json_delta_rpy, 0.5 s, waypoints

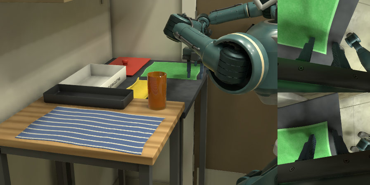R 563 -292 14, 9 -8 -99, -87 -48 -4, 38. L 469 -128 13, 3 2 -100, -87 -48 -4, 41. Base. Camera -605 1241 547, 68 -65 -33, -70 -72 -3

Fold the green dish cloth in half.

{"right": {"position": {"x": 3.4, "y": 2.2, "z": -4.0}, "grip": 0.29}, "left": {"position": {"x": 3.8, "y": 2.5, "z": -3.0}, "grip": 0.29}, "base": {"forward": -0.1, "left": -0.3, "turn_left": 0.0}}
